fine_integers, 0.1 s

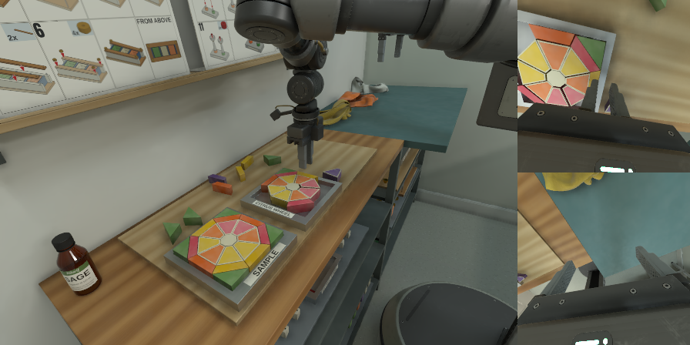R 545 -252 275, 0 0 -100, 0 -100 0, 110. L 458 316 73, 2 -1 -100, 20 -98 1, 21. Base. Camera -9 827 420, 71 -52 -47, -63 -77 -10
54495,-25163,27466,31410,-8,-5,11000,45757,31632,7273,31168,3124,313,2148,0,0,0

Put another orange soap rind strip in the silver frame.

54559,-25254,27404,31420,-7,-13,11000,49826,27733,7545,31200,2268,1062,2548,1,0,-3
